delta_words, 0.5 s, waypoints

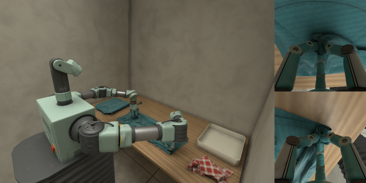R 242 696 712, -13 98 -14, -84 -19 -51, 2, tips 0 -10 143, 7 4 142, -8 5 142. L -11 680 1106, 10 99 10, 92 -5 -40, 3, tips 0 10 144, 8 -4 143, -9 -3 143. Base. Camera 1531, 1 36 93, 100 -2 0

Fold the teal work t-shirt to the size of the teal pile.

R right 0 open 12t500519488i476487481m524486481 L right 4 down 9 away 4 tipaway 0 open 13t500480488i474515479m525513481 B500500500
